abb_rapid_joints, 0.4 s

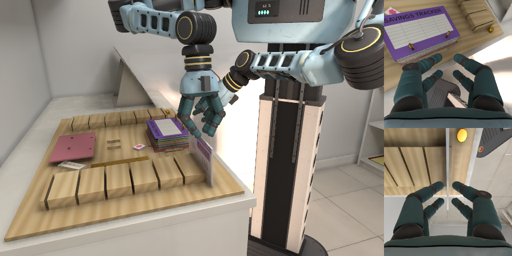R joints 74 42 -94 118 -112 75 118, 397 -85 923, 9 11 -99, -77 64 0, 15, tips 19 -15 131, 19 16 131, -19 15 131, -19 -16 132. L joints 54 0 -112 110 -161 51 -22, 174 -218 887, 6 -70 -71, -91 -34 25, 19, tips 19 18 131, 19 -18 131, -19 -18 131, -19 18 131. Torso joints 767. Base. Camera 894 213 1140, -79 -51 -34, -54 84 -2
T_ROB_R: MoveAbsJ [73.7,41.5,-94.1,117.6,-111.7,75.4,118.1], vmax, fine, tool0;
T_ROB_R: g_MoveTo 14.6;
T_ROB_R: Set_thumb [18.8,-15.2,131.3];
T_ROB_R: Set_index [18.6,15.6,131.3];
T_ROB_R: Set_middle [-18.6,15.1,131.4];
T_ROB_R: Set_ring [-18.6,-15.7,131.5];
T_ROB_L: MoveAbsJ [54.3,-0.1,-111.7,110.4,-161.5,50.8,-22.5], vmax, fine, tool0;
T_ROB_L: g_MoveTo 19.5;
T_ROB_L: Set_thumb [18.6,17.6,130.7];
T_ROB_L: Set_index [18.6,-18.1,130.8];
T_ROB_L: Set_middle [-18.6,-18.1,130.9];
T_ROB_L: Set_ring [-18.6,18.1,131.1];
Set_torso [766.6];
Set_base [0.0,0.0,0.0];

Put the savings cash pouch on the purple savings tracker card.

T_ROB_R: MoveAbsJ [71.5,41.1,-95.4,116.2,-114.3,73.4,118.0], vmax, fine, tool0;
T_ROB_R: g_MoveTo 14.5;
T_ROB_R: Set_index [18.6,15.0,131.2];
T_ROB_R: Set_middle [-18.6,15.0,131.4];
T_ROB_R: Set_ring [-18.6,-15.7,131.6];
T_ROB_L: MoveAbsJ [54.3,0.0,-111.7,110.4,-161.5,50.8,-22.5], vmax, fine, tool0;
T_ROB_L: g_MoveTo 19.9;
T_ROB_L: Set_thumb [18.6,17.8,130.5];
T_ROB_L: Set_index [18.6,-18.4,130.4];
T_ROB_L: Set_middle [-18.6,-18.4,130.4];
T_ROB_L: Set_ring [-18.6,18.1,130.4];
Set_base [-0.1,0.2,0.0];
